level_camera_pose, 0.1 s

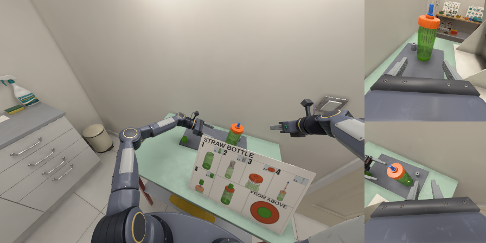R 465 420 428, -8 73 68, 99 0 12, 30. L 190 573 537, 93 32 -20, -20 -5 -98, 93. Base. Camera 686, 0 67 75, 100 0 0
R616605357492573568599500512030 L547643384593532480480495402093 B500500500

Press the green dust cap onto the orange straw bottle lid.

R621607355492573568599500512030 L536644385587547490494491401073
